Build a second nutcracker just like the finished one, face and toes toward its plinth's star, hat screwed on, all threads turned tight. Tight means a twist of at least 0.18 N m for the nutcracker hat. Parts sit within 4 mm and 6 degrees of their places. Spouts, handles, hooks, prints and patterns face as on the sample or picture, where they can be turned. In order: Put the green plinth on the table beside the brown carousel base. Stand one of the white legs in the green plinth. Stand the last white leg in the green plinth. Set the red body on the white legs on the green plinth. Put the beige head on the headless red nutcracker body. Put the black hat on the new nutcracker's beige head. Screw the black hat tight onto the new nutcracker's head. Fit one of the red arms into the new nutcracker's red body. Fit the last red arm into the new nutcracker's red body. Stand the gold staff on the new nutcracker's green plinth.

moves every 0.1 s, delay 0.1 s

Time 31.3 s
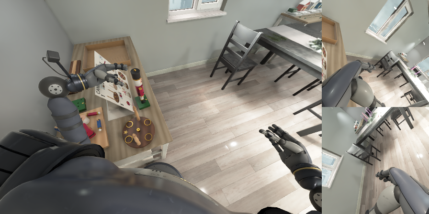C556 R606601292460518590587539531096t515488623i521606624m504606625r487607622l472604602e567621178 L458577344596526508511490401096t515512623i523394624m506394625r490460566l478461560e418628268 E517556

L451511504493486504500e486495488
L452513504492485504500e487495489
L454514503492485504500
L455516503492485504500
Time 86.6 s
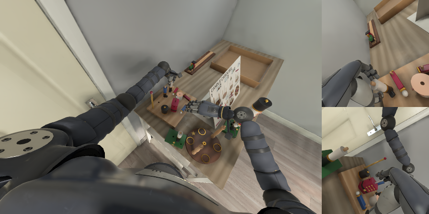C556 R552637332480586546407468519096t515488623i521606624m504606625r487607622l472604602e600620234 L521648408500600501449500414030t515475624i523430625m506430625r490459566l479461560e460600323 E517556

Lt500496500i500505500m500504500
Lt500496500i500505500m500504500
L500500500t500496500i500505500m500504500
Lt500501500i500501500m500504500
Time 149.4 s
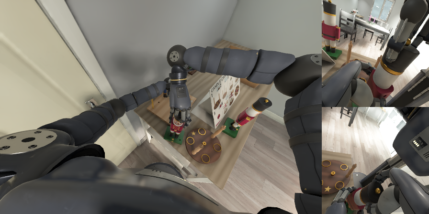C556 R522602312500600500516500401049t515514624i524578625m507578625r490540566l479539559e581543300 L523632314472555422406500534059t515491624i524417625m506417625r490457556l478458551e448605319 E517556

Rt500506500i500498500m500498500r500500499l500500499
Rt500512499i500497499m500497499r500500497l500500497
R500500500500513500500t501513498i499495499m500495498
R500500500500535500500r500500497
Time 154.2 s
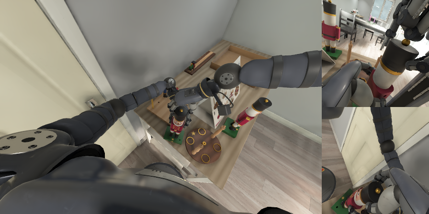C556 R522603312500600500401500512048t515515624i524578625m506578626r490541557l478541553e607518277 L522632314472555422406500534059t515491624i524417625m506417625r490457556l478458551e448605319 E517556

R501501501500468500500t500495500i500504500m500505500r500500502l501500501
R501501501500460500500t500497500m500503500r500498503l501499504e495534519
R499500500500456500500t500499500r500498503
R498499500500454500500r500498503l500499504e476521525
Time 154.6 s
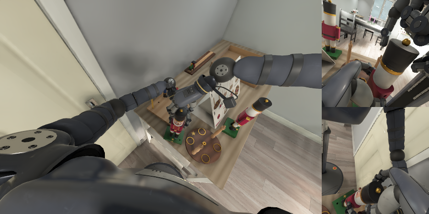C556 R522603312500600500403500475058t515510625i524582625m506583626r490541560l479540554e608531282 L522632313472555422406500534059t516491624i524417625m506417625r490457556l478458551e447605319 E517556

R499500500500454500500r500500502
R500500500500454500500r500500502e468509523
R500500500500454499500r500500502l500500502
R500500500500454499500r500500502e462502520
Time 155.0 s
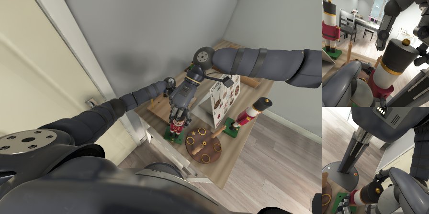C556 R522602312499600500435500424058t515510624i524583625m506583626r490539563l478539558e597538292 L523632313472555422406500534059t516491624i524417625m506417625r490457556l478458551e448605319 E517556

R499500499500454499500
R500500500500454499500r500501501e466499513
R500500500500455500500r500501501
R500500500500459500500t500505500i500495500m500495500e475496507
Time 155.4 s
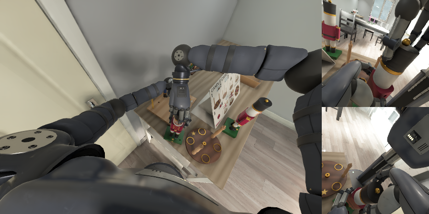C556 R522602312500600500507500400058t515510624i524583625m506583626r490539565l478539560e582539299 L523632314472555422406500534059t516491624i524417625m506417625r490457556l478458551e448605319 E517556

R500500500500469499500
R500500500500481499500t500505500i500495500m500495500
R500500499500491500500t500504500i500495500m500494500
Rt500504500i499500500m500499500
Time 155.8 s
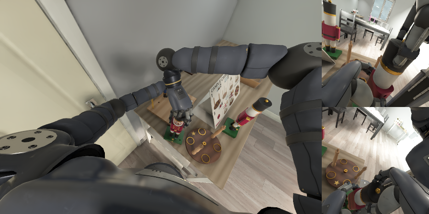C556 R522603313500600500550500413050t515514625i524579625m506579626r490540566l478539560e574538302 L523632314472555422406500534059t516491624i524417625m506417625r490457556l478458551e448605319 E517556

Ri499499500m500498499l501500499
Rt500508499i499497500m500497499r500501498l501500498
R500500500500511500500t500511498i500494499m500494498r500500497l501500497
R500500500501532500500e516502496
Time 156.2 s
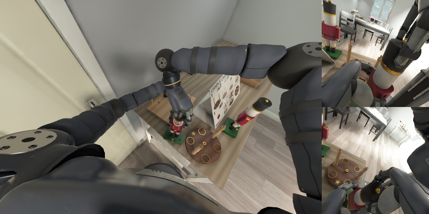C556 R522603312500600500553500415047t515516625i523578626m506578626r490540565l479539559e574538302 L522632314472555422406500534059t516491624i524417625m506417625r490457556l478458551e448605319 E517556

R501500500500548500500t501512498i500493499m500493498r500500497l501500497e527501492
R501500500500553500500m500493499r500500497
R501500500500554500500r500500497l500500498e538499485
R500500500500554501500r500500497l500500498
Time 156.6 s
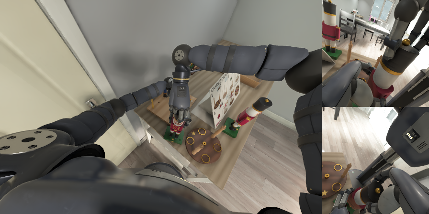C556 R522602312501600500486500401046t515516624i524577625m506577625r491540561l480539555e584539299 L522632313472555422406500534059t516491624i524417625m506417625r490457556l478458551e448605319 E517556

R500500500500554501500e542495477
R500500500500554501500r500501497l500501498
R500500500501554500500e535484472
R500500500501553500500
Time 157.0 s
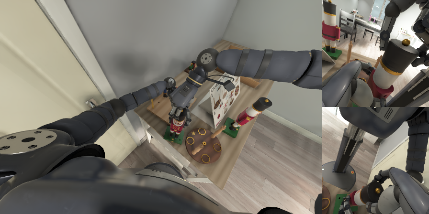C556 R522603313500600500424500434046t515516624i524577625m506577625r491540558l479540553e601537289 L522632314472555422406500534059t516491624i524417625m506417625r490457556l478458551e448605319 E517556

R500500499500551501500t500507500i499497500m500497500e520468472
R500500499500548501500t500501500i500499500m500499500r500500501l500500501
R499500500500533500500t500499500i500501500m500501500
R499500500500506500500t500497500i500503500m500503500
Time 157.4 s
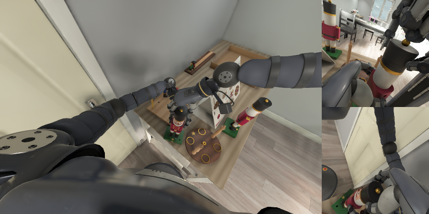C556 R522603312500600500401500511048t515515624i524578625m506578626r491541558l479540553e609523278 L522632314472555422406500534059t516491624i524417625m506417625r490457556l478458551e448605320 E517556

R500500501500483500500t500497500i500504500m500504500e505522507
R501500501500468500500t500496500i500504500m500504500
R500500501500460500500t500498500m500503500r500500502l500500501e495535519 Li498517498m500514498
R499500500500456500500l501498503e484527523
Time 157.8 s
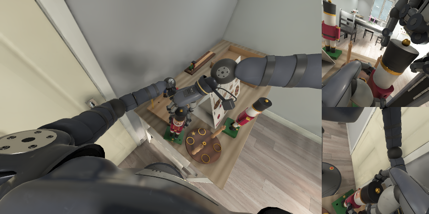C556 R522603312500600500400500490055t515512624i524581625m506581626r491541558l479540553e609528280 L522632313472555422406500534059t516491624i524417625m506417625r490457556l478458551e448605319 E517556

R498500500500455500500r499501504
R499500500500454500500r499500504l501498503e471513524
R500501500499454500500i499501500l500500502
R500500500499454500500r500500502e465505521
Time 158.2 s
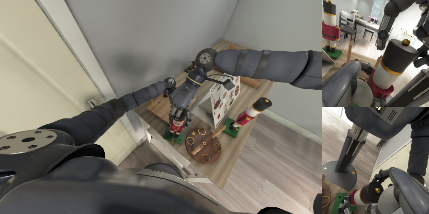C556 R522603312500600501428500430057t515511624i524582625m506583626r490541562l479538556e601538290 L523632314472555422406500534059t516491624i523417625m507417625r490457556l478458551e448605319 E517556

R500500500500454499500r500500502l500500501
R500499500501454499500r500500502l500500501e465501516
R500500499500454500500l500500501e467499513
R500501499500454500500l500501501
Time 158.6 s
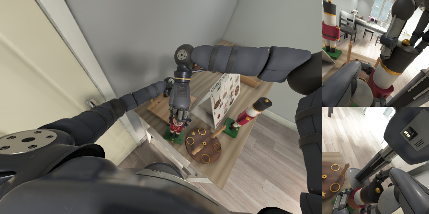C556 R522602312500600500490500401057t515511624i523583625m506583626r490541565l479538558e586540298 L523632314472555422406500534059t515491624i523417625m507417625r490457556l478458551e448605319 E517556

R500500500501459499500t500505500i500495500m500495500e475497507
R500500500500469499500
R500500500500481499500t500505500i500495500m500495500
R500500500500492500500t500504500i500495500m500494500
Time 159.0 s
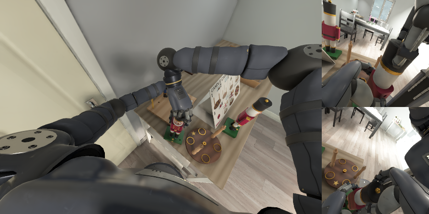C556 R522603312500600500547500412051t515514624i523580625m506579626r490541566l478539559e575539302 L523632314472555422406500534059t515491624i523417625m507417625r490457556l478458551e448605319 E517556

Rt500500499i501500500m500499500
Rt500505500i500498500m500498499
Rt500510499i500497499m500496498r500500497l501500497
R500500500500510500500t501512499i499495499m500494498e503498499
R500500500501531500500r500500497
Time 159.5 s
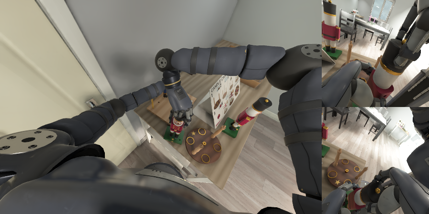C556 R522603312500600500554500416047t515516624i524578625m506578625r490541565l479539559e574539302 L522632314472555422406500534059t515491624i523417625m507417625r490457556l478458551e448605319 E517556

R501500500501548500500t501512499i499494500m500493499r500500497l501501498e528501492
R502500500500554501500l501501498
R501500500500554501500r500500497l500500498e538499485
R500500500500554500500r500500497l500500498
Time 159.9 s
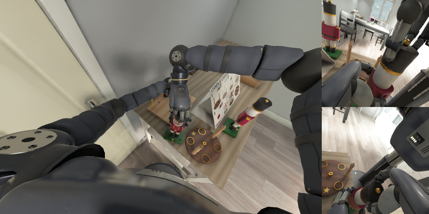C556 R522603312500600501495501400046t515516625i524578625m506577625r490541561l479540555e584540299 L523632314472555422406500534059t515491624i523417625m507417625r490457556l478458551e448605319 E517556

R500500500500554500500e541494477
R500500500500554501500r500501497l500501498
R501500499500554501500e537486471
R501500499500553501500
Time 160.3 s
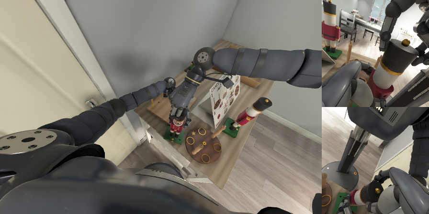C556 R522603313501600500424501435046t515516625i524578626m506577625r490541558l479540553e601537289 L523632314472555422406500534059t515491624i523417625m507417625r490457556l478458551e448605319 E517556

R500501500500551500500t500507499i500497499m500496499e519468473
R499500500500548500500t500501500i500499500m500499500r500500501l500500501
R499500500501533501500t500499500i500501500m500501500
R499500500501506501500t500498500i500503500m500503500
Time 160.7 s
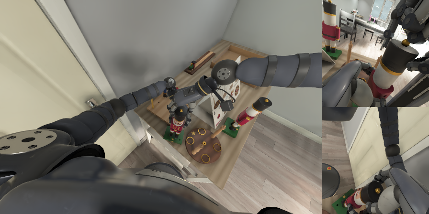C556 R522603313501600500400501506047t515515625i524578625m506577625r490541557l478541552e609524278 L522632314472555422406500534059t515491624i523417625m507417625r490457556l478458551e447605320 E517556

R500500500500483500500t500497500i500504500m500504500e504521507
R501501501499468500500t500495500i500504500m500505500r500499502l500499501
R500500501500460500500t500497500m500503500l500500502e493534520
R499500500500456500500l500500502
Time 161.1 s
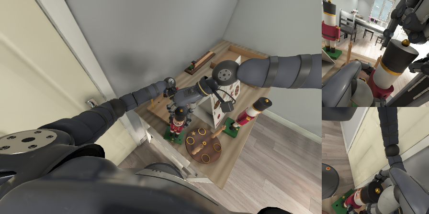C556 R522603312500600500400500491055t515512625i524582625m506582626r490541558l478541553e610529280 L522632314472556422406500534059t515491624i523417625m507417626r490457556l478458551e448605319 E517556

R499500500500454500500r500500502l501498503e475518525
R499500500500454500500l501498503
R500500500500454500500r500500502l501499503e466509524
R500500500500454499500r500500502
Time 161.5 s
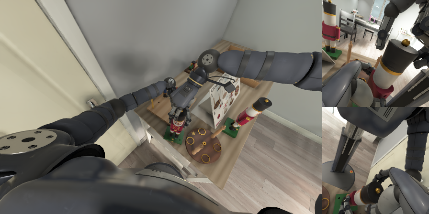C556 R522603313500600500428500430058t515510625i524583625m506583626r490540561l479539556e601538290 L523632314472555422406500534059t515491624i523417625m507417626r490457556l478458551e448605319 E517556

R500500500500454499500r500500502l500500502e464503519
R500500500500454499500r500500502
R500500500500454500500r500500502e466498513
R500500499500454500500r500500502
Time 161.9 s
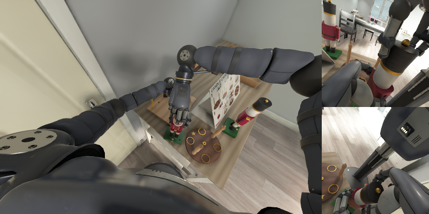C556 R522603312500600500490500401058t515510625i524583625m506583626r490540564l479539559e586541298 L523632314472556422406500534059t515491624i523417625m507417626r490457556l478458551e448605319 E517556

R500500499500459499500t500504500i500495500m500495500e475496507
R500500500500469499500
R500500500501481500500t500504500i500495500m500495500
R500500500500492500500t500504500i500495500m500494500
